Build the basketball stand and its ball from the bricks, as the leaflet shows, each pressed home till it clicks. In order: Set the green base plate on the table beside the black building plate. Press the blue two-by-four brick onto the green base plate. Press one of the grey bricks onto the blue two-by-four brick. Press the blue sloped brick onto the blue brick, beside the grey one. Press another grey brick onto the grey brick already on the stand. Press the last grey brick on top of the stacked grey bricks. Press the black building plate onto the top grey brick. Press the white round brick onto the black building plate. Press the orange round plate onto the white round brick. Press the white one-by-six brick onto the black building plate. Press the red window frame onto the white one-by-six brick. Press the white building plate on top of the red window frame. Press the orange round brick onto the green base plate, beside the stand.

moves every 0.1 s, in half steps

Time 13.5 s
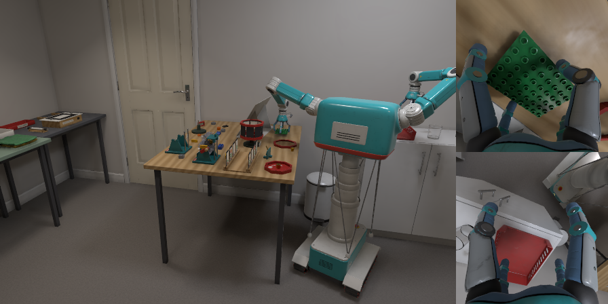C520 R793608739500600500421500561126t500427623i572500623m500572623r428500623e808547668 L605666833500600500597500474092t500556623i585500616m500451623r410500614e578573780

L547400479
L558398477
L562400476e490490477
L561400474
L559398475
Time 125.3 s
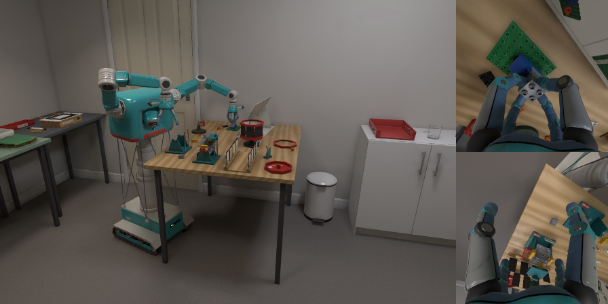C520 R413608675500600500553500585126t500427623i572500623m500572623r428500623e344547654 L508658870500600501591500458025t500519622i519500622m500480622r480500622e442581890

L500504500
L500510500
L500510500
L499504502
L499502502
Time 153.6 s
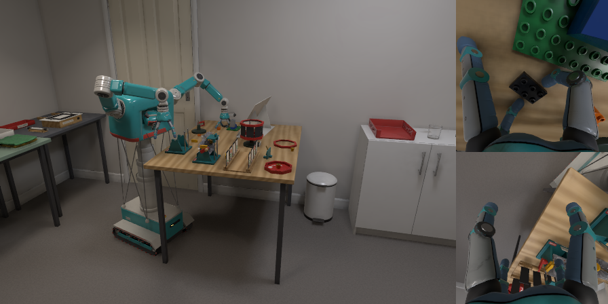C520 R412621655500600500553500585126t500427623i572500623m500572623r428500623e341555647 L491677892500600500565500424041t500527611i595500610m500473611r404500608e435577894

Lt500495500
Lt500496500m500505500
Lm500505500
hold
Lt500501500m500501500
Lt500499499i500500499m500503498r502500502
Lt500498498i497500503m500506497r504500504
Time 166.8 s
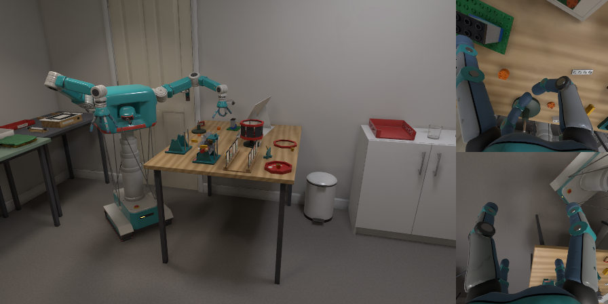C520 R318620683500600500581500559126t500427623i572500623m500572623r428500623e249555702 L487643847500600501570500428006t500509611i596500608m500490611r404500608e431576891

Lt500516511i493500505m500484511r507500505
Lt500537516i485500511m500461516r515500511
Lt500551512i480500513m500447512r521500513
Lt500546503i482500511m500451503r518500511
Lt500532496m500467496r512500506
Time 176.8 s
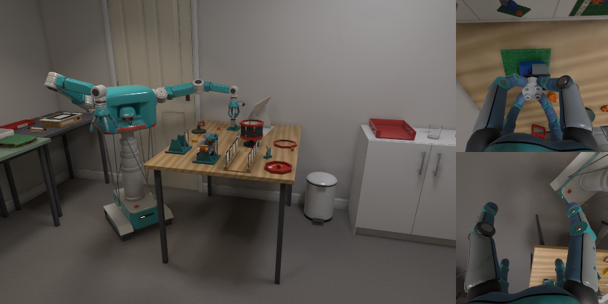C520 R318620683500600500581500558126t500427623i572500623m500572623r428500623e249556702 L510650874500600500534500406025t500519622i519500622m500481622r480500622e438589884

L498498502
hold
L498498500
hold
L500498500m499531480r532501478
L502498500m499531480
Lm499531480
L500500502m499531480
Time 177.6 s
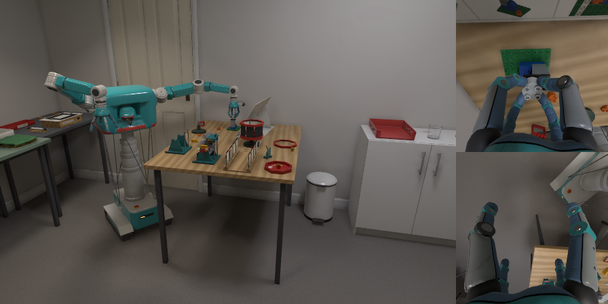C520 R318620683500600500581500558126t500427623i572500623m500572623r428500623e249556702 L510650873500600500534500406025t500519622i519500622m500481622r480500622e439589884

L498506502m499531480
L498514502m499531480
L500520502m499531480
L500524502m499531481
L498522502i470501481m499531480
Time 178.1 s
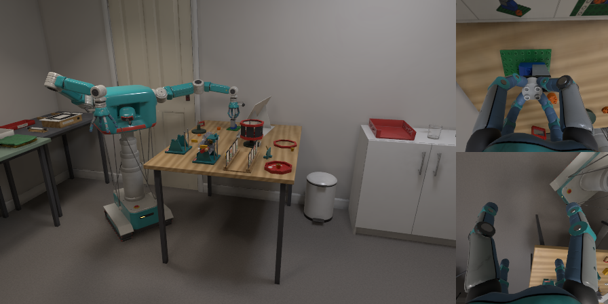C520 R318620683500600500581500558126t500427623i572500623m500572623r428500623e249556702 L510651874501600499534499406025t500519621i519500622m500481621r480500621e438590884

L498518502i469500479m500531479r531500480
L500506502
L500496502
L498494502
L498494502
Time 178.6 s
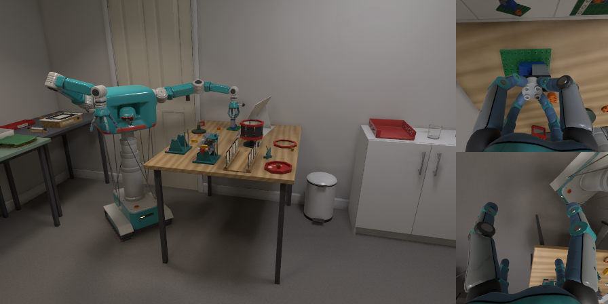C520 R318620683500600500581500559126t500427623i572500623m500572623r428500623e249556702 L510650874500600500534500406025t500519621i519500622m500481621r480500621e438590884

hold
L500496500
hold
Lt500489495i483500492m500518492r518500492
Lt500500501i499500500m500501500r501500500
Lt500501500i501500500m500499500r499500500
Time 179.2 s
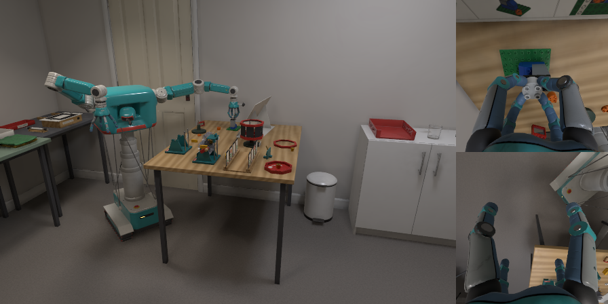C520 R318620683500600500581500558126t500427623i572500623m500572623r428500623e249556702 L510650874500600500534500406028t500520622i520500622m500479622r479500622e438589884

Lt500502500i502500500m500498500r498500500
Lt500503499i503500499m500497499r497500499
Lt500506500i506500500m500495500r495500500
Lt500506500i507500500m500494500r494500500
Lt500505501i506500501m500495501r495500501
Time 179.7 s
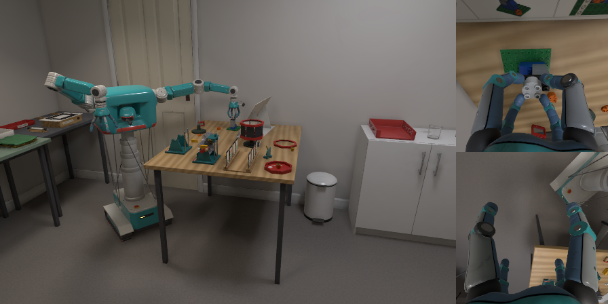C520 R318620683500600500581500558126t500427623i572500623m500572623r428500623e249556702 L510650874500600500534500406040t500527622i526500622m500474622r473500622e438589884

hold
Lm500498501
L500488502
L500472502t500501500
L500460502i501500500
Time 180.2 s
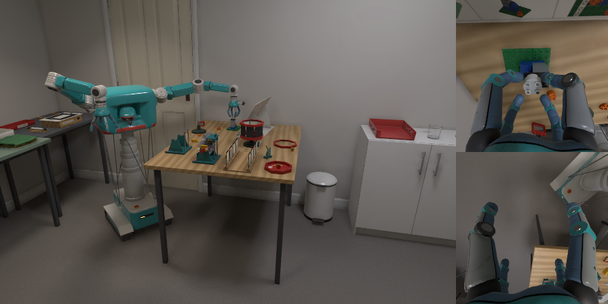C520 R318620683500600500581500558126t500427623i572500623m500572623r428500623e249556702 L510646874500600500534500406044t500529623i528500623m500471623r471500623e438589884

L498456500
L498466500
L500482502
L500494502
hold
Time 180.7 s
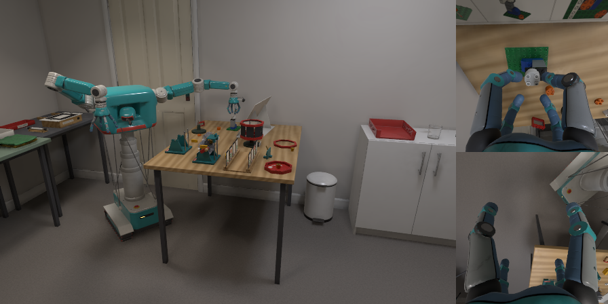C520 R318620683500600500581500559126t500427623i572500623m500572623r428500623e249556702 L510641874500600500534500406045t500529623i529500623m500471623r471500623e438587884

hold
hold
hold
L500500502
hold
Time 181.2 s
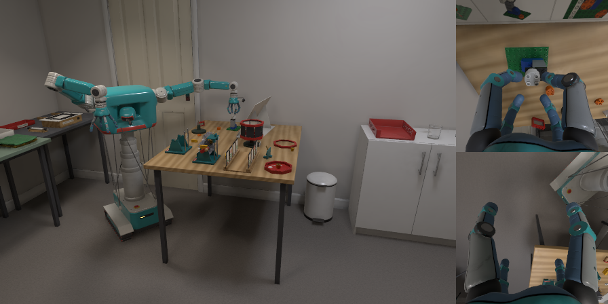C520 R318620683500600500581500559126t500427623i572500623m500572623r428500623e249556702 L510641874500600500534500406045t500529623i529500623m500471623r471500623e438587884

L500498502
hold
hold
Lm500499500r499500501
Lt500506503i510500503m500493502r489500503
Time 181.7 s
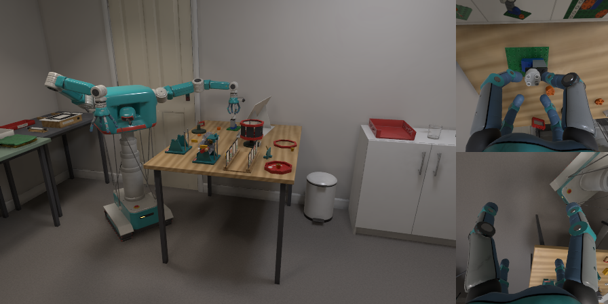C520 R318620683500600500581500559126t500427623i572500623m500572623r428500623e249556702 L510641874500600500534500406045t500529623i529500623m500471623r471500623e438587884

Lt500517504i531500503m500479504r469500503
Lt500534502i554500494m500467502r446500493
Lt500534499i552500488m500464498r448500488
Lt500528496m500473496r464500486
Lr484500491
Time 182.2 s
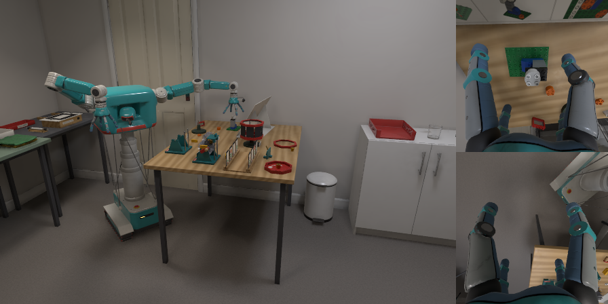C520 R318620683500600500581500559126t500427623i572500623m500572623r428500623e249556702 L510641874500600500534500406124t500569624i587500616m500432624r412500615e438587884

Li510500493m500493498r493500495
Li508500494r494500496
hold
L498494500t500495500m500504500r493500494
L496480497500504500500t500487500i502500498m500512500
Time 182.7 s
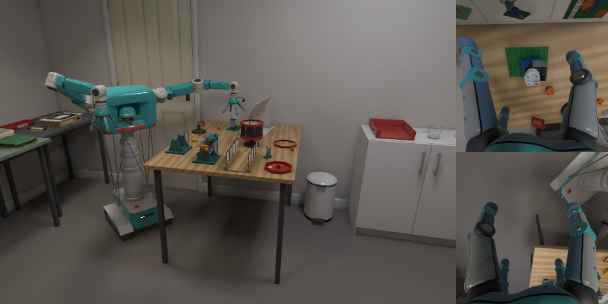C520 R318620683500600500581500559126t500427623i572500623m500572623r428500623e249556702 L510641873500600500533500406126t500570623i595500610m500430624r407500611e438587884

L493466493500508500500t500487500
L483474474500514500500t500489500m500510500
L470492455500520500500t500493500m500510499
L462512444500524500500t500495500m500511500
L460524437498524500500t500496500m500511500
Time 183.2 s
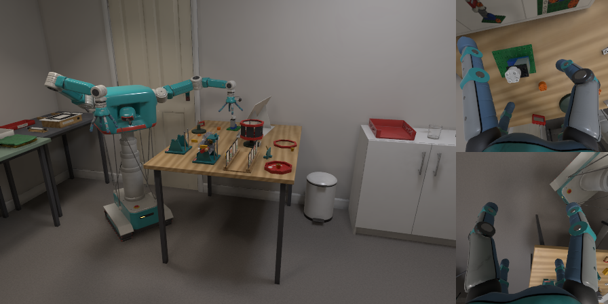C520 R318620683500600500581500559126t500427623i572500623m500572623r428500623e249556702 L503639863500600500517500401095t500555623i594500610m500447623r404500609e435582887

L458528435498524500500t500495500m500512500
L456528436500526500500t500493500m500512497
L448532433500528500500t500492500m500511494
L442536431500530502500t500492500m500512490
L439534439500530502500t500492498m500512490
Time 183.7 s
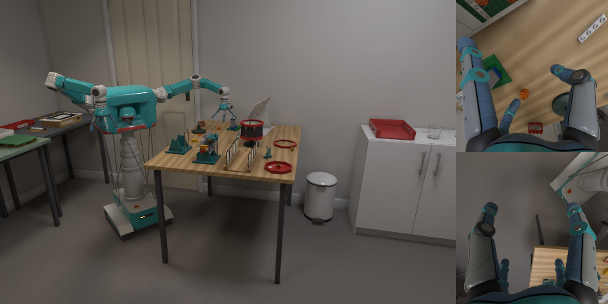C520 R318620683500600500581500559126t500427623i572500623m500572623r428500623e249556702 L489648844500600500491500400067t500545623i594500610m500465616r404500609e434581889

L439532449500528500500t500493496m500509493
L429534455498528500500t500491493m500504496
L420536460498530500500t500489491m500503499
L418534469500528500500t500489492
L422530480500526500500t500492498i501500499m500508497r501500500
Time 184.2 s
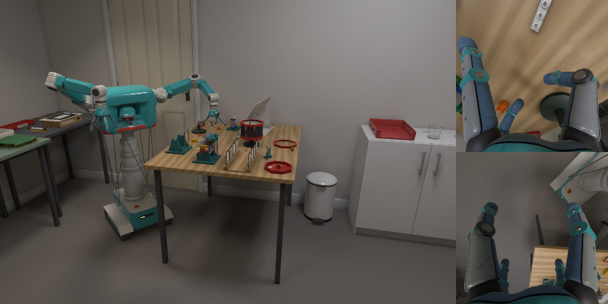C520 R318620683500600500581500559126t500427623i572500623m500572623r428500623e249556702 L469658834500600500464500407045t500530613i594500610m500472611r404500609e432579891

L424528485500526502500t500505503i502500498m500501500r499500499
L423528487500524502500t500502501m500499500r499500499
L423530487500524500500t500499496
L423530487500524500500t500495496
L433526489500522500500t500495497i501500499m500507497r499500499
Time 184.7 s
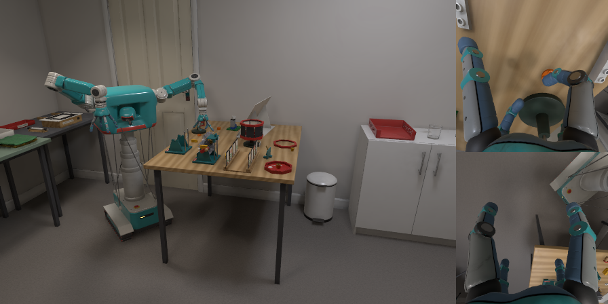C520 R318620683500600500581500559126t500427623i572500623m500572623r428500623e249556702 L448667830500600500444500417043t500529612i594500611m500473611r405500610e431578892

L451518490500516500500t500499499i502500498m500500501r498500498
L473508495500508502500t500496498m500505498r499500499
Lt500500499i503500497m500496502r497500497
Lt500500501m500497501
Lt500501501i502500498
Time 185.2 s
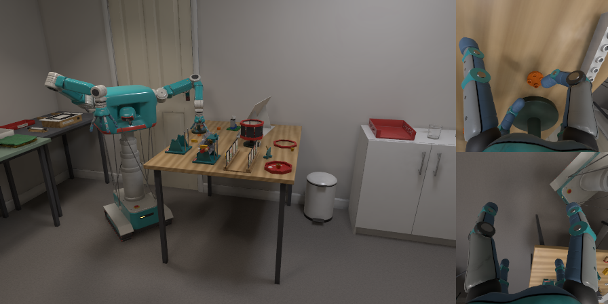C520 R318620683500600500581500559126t500427623i572500623m500572623r428500623e249556702 L443669829500600500439500420040t500527611i593500611m500474611r406500610e432580891

L500498502
L494502499500504500500r498500498
L489510496500508500500i502500498
L491526496
L496536499i502500498
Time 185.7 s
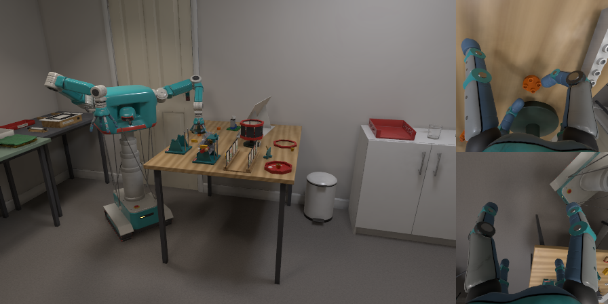C520 R318620683500600500581500559126t500427623i572500623m500572623r428500623e249556702 L441673828499600500437500423041t500527611i592500612m500473611r406500611e433582890

L500532500i504500496
L500522500
L500510502
hold
Li504500496
